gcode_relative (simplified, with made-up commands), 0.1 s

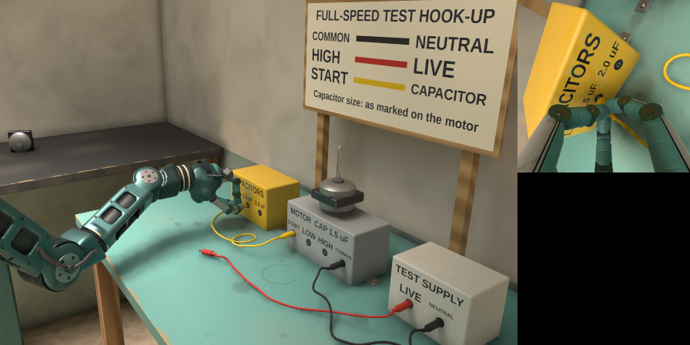R -131 631 893, 2 78 -63, -1 -63 -78, 0, tips 0 -1 145, 10 6 151, -11 6 150. Base. Camera 821 93 1341, -80 50 -32, 53 85 0

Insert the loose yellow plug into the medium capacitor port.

G91 G1 X0.2 Y2.0 Z0.5 A0.0 B0.0 C0.0 S24.9
M100 (index) -0.9 -0.7 -1.3
M100 (middle) 0.8 -0.7 -1.6
